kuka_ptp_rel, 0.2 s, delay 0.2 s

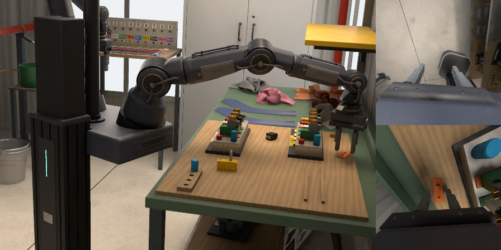R joints 54 58 5 28 -17 78 123, 421 -719 37, 0 0 -100, -11 99 0, 40. L joints 26 2 7 115 -23 58 3, 336 358 169, 0 0 -100, 18 -98 0, 70. Torso joints 540. Base. Camera -1227 -1316 562, 77 58 -27, 61 -79 4

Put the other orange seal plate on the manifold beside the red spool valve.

R: PTP_REL {A1 -0.06, A2 0.12, A3 -0.04, A4 0.08, A5 0.00, A6 -0.19, A7 0.09}
